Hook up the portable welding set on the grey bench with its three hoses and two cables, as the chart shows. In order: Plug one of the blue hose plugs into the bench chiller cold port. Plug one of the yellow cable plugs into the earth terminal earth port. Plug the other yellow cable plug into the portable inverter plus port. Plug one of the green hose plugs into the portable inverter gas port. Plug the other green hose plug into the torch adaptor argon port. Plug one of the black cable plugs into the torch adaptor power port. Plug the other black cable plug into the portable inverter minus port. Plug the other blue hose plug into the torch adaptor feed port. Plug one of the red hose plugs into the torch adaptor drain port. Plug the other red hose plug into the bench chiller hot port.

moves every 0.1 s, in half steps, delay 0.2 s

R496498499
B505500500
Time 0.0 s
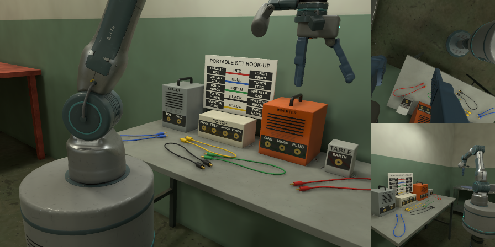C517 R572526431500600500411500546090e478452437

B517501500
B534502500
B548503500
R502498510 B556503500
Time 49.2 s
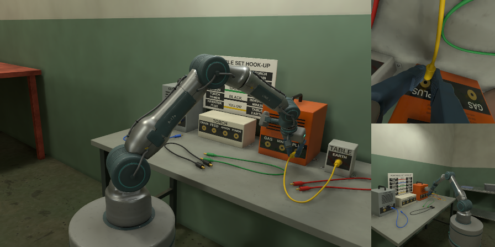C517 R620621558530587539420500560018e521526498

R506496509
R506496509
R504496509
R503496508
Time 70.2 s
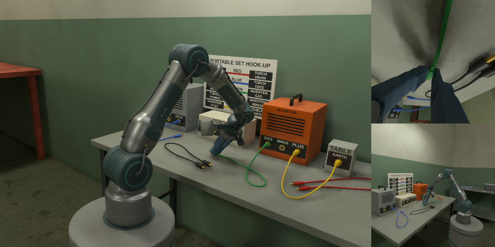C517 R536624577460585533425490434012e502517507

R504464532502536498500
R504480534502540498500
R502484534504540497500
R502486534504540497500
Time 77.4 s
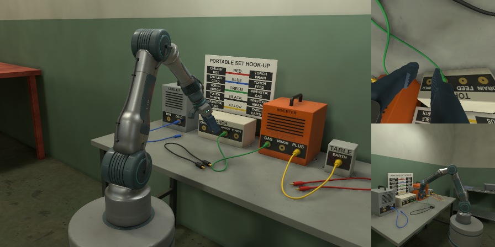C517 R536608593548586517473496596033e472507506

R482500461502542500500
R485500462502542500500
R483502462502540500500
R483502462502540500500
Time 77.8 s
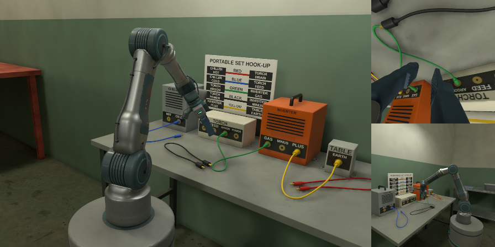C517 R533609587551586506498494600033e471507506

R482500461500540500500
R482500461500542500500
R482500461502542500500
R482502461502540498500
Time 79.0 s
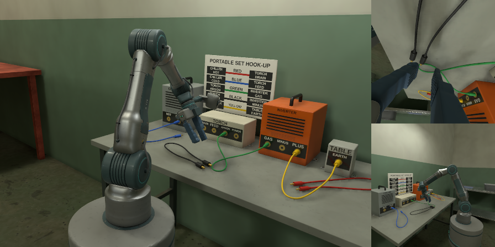C517 R523612564542585469573489568033e471508509

R509532484
R506518491
hold
hold
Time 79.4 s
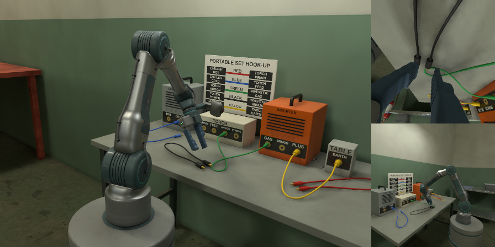C517 R525620560539585464579489560033e473509511

hold
hold
R510514490500500500495
R519530482
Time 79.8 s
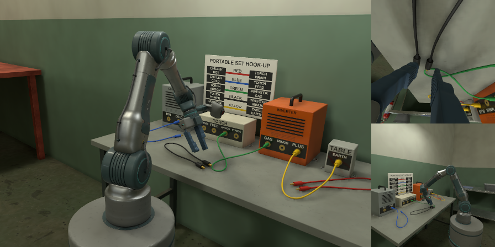C517 R525620560539585465579489561033e473509511

R526546475498502498500
R526550477
R519546482
R510534488
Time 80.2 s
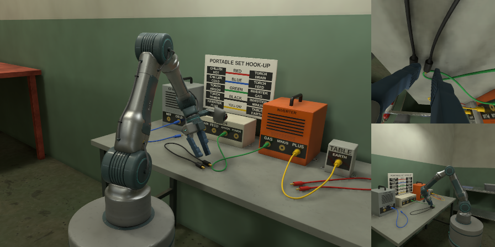C517 R529628556539585463579490560028e476511514

R501518494
hold
hold
R500496498500500500472
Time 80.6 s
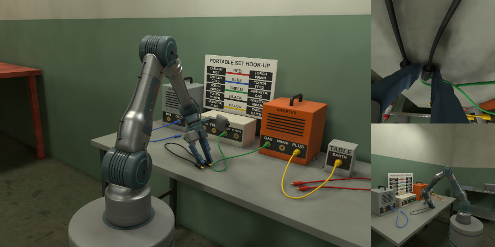C517 R531633555539584463579490560028e478513516

hold
hold
hold
hold
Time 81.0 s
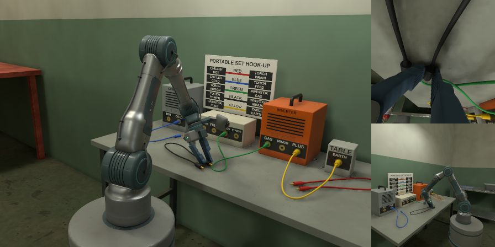C517 R531633555539584463579490560019e478513516

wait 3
R500498498
hold
hold
R500476498
R502452500500498500500
R506422509502488502500
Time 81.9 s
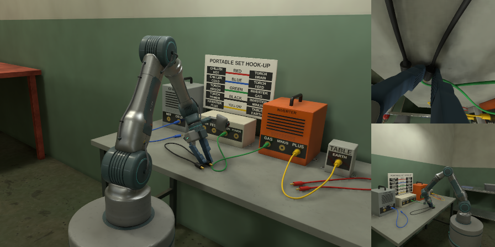C517 R531632555539584463579490560018e477512516

R511410516500478502500
R515416526500468502500
R518436531498464500500
R521452535498460500500
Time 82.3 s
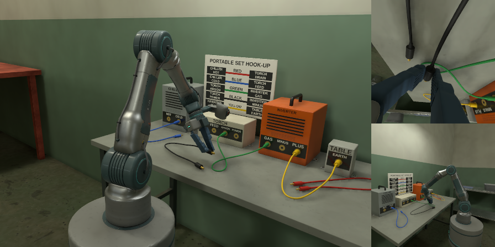C517 R533616558542585469570490570018e474508507

R521458535498460502500
R518462533500460502500
R518466531500460502500
R518472533500458500500
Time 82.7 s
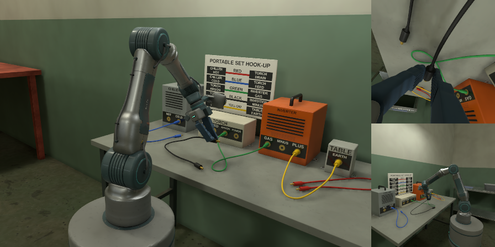C517 R537607566549585482545492589018e472506503

R518478533498458502500
R518486533498460502500
R518492533500460502500
R518496533500460500500
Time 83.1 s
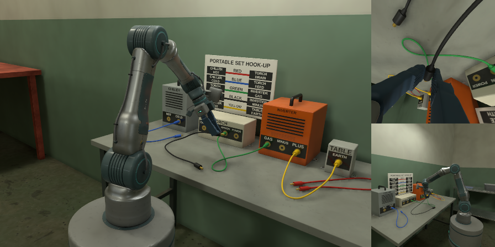C517 R541603573551586495518495598018e471505500

R516496534500460500500
R516498534498460500500
R516498532498460502500
R516500532498460502500
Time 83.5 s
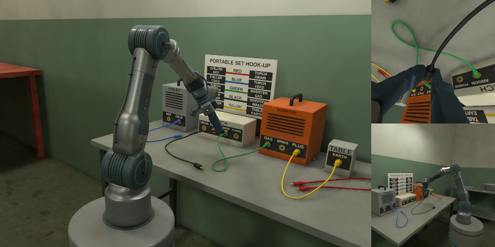C517 R544603579551586507494496600018e473505500

R516500534498458500500
R516502534498458500500
R516504532500460500500
R516508532500460500500
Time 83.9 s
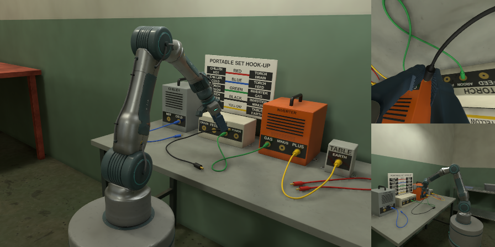C517 R548604586546587519465498594018e475506501

R516510532498460500500
R514512532498460500500
R514514532498460500500
R516522534500460498500
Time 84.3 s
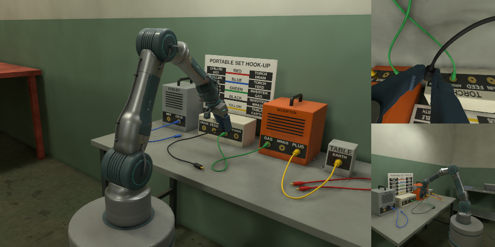C517 R551606593539587530441499581018e479507503

R519530535500460498500
R516544532498468500500
R515552528498478500500
R512550518
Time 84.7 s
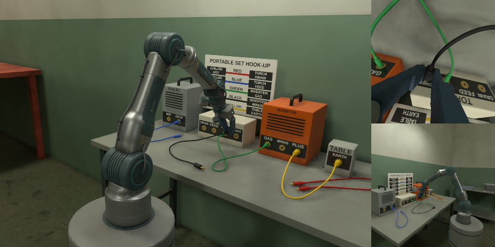C517 R555613600530587538422500563019e486511508

R506536511
R500516502
R498504500
hold
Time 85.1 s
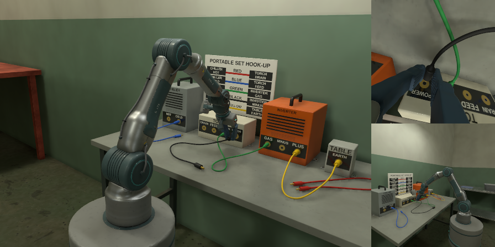C517 R557621603529588539420500559019e490515513

hold
R500502500500498500500
R500504500
R500504500500498500500
hold
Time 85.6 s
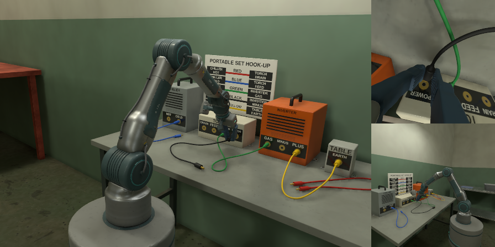C517 R557622603528588539419500559019e490515514

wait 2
R500496500
R503494504
R505494507
R505494507
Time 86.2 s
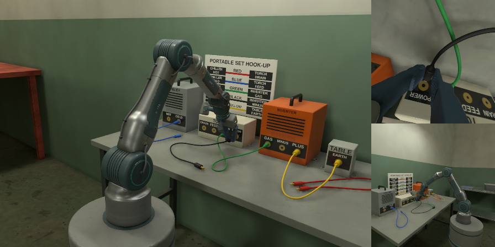C517 R558622604528588539419500558019e491516514

R506496509
R506496509
R506496509
R505496507
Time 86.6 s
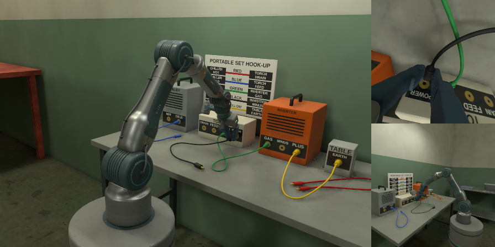C517 R559622605528588539419500558019e492517515

R505496507
R507498507
R507496507
R508496509
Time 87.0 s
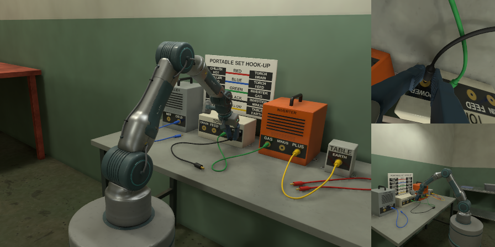C517 R560622607528588539419500558019e493518517

R506498511
R506498511
R508500511
R508498511
